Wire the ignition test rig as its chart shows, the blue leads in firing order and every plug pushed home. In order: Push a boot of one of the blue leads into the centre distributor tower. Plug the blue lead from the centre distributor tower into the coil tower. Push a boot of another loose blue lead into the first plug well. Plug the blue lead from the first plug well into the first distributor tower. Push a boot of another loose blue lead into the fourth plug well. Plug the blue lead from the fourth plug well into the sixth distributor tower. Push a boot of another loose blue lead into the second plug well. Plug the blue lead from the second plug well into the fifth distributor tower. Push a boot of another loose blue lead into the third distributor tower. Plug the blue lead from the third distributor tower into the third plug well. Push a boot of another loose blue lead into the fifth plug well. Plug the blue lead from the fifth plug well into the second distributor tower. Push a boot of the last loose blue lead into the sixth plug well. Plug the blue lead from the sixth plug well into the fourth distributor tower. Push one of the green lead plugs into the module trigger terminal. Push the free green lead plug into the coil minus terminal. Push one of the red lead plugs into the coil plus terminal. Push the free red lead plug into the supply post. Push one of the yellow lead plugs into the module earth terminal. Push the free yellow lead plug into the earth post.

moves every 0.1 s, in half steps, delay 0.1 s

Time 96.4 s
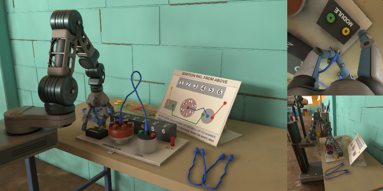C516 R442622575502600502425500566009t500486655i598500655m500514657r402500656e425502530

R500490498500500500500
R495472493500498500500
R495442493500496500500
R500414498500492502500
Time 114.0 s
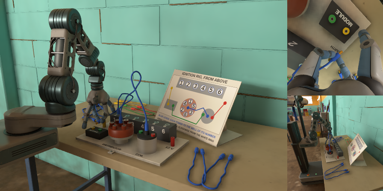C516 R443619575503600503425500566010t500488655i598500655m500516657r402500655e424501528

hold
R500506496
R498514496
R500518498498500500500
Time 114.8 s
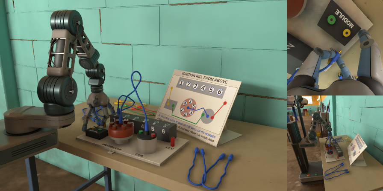C516 R443622574503600502425501566009t500488655i598500655m500516657r403500656e425502530

R496490498
R493472493500502502500
R491448493498506504500
R492426497498514504500
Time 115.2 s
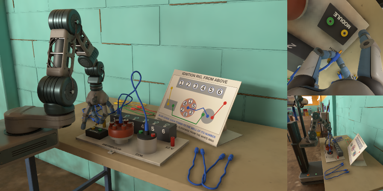C516 R442617573502600502426500568009t500488655i598500655m500516657r403500656e423500524

R492414499498530504500
R492410497498548502500
R494412495496568502500
R497418494496584500500
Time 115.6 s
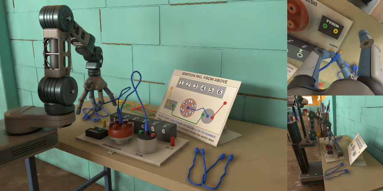C516 R440598573501600500452500588009t500488655i598500655m500516657r403500656e419498513

R507434493493592493500
R517452494489594489500
R531472495484592480500
R541486496481590474500
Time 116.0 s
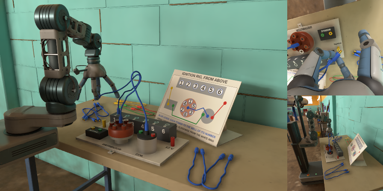C516 R444587571507599491518507598009t500488655i598500655m500516657r403500656e418498513

R547492495481586466500
R551496489480582460500
R559500474479572456500
R566506461477556455500
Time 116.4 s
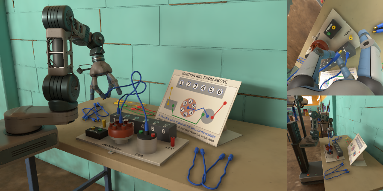C516 R455586567520593470572507569009t500488655i598500655m500516657r404500656e419499529

R566510447476532461500
R563512438473514469500
R559514436472504475500
R557518438474500479500
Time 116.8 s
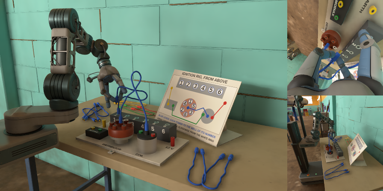C516 R467588556532582452582501557009t500488655i598500655m500516657r404500656e420500538

R546526445481500486500
R535534455489500491500
R525534468494498495500e516516504
R516530480
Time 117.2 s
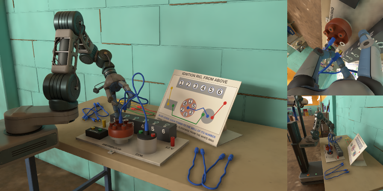C516 R477595545539572443582500557009t500488655i598500655m500516657r404500656e424504543

R507516489500500500500
R500506496
hold
R500500498
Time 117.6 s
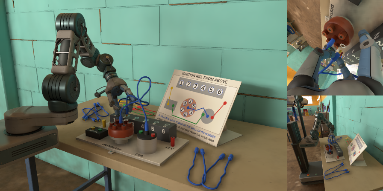C516 R477597544539572443582500557009t500488655i598500655m500516657r403500656e425504543

hold
hold
hold
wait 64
R500510498498502504500e508496515
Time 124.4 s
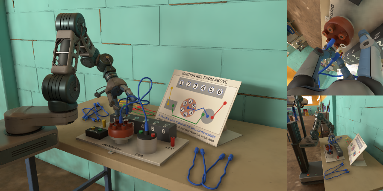C516 R478597544539572443582500557009t500488655i598500655m500516657r402500655e425504543

R500520498495504508500
R500524500497504508500
R498522500499502506500
R498514500504500504500
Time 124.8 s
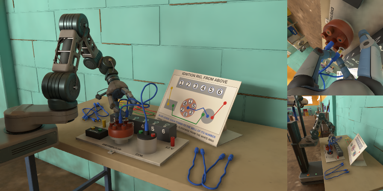C516 R477601544535572440583506555009t500488655i598500655m500516657r402500655e428505548

R498508502510500505500
R495504506517502510500
R495504508523502514500
R497502508517500512500
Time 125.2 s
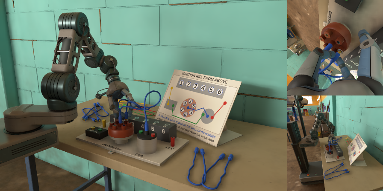C516 R477602544530580447583505555009t500488655i598500655m500516657r402500655e428503541

hold
hold
hold
hold
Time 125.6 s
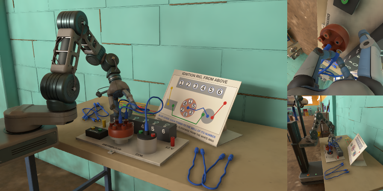C516 R477602544528581449583505555009t500488655i598500655m500516657r404500656e428503539

R494508503t500518490m500470480
R492514501t500519489m500468478
R492518501t500519488m500467477
R494520499
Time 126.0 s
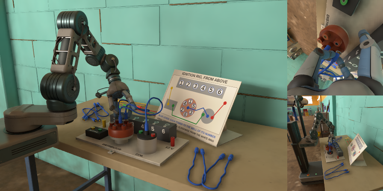C516 R476604545529581450583505555009t500488655i598500655m500516657r404500656e428503539

R494524499
R496528500
hold
hold
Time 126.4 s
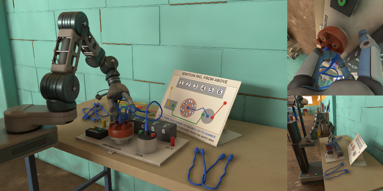C516 R476605545529581450583504555009t500489654i598500655m500517657r404500656e429503541

hold
hold
R496508498
R496500498t500518489m500467478r498500499
R496500498t500511493i506500497m500475484r491500496
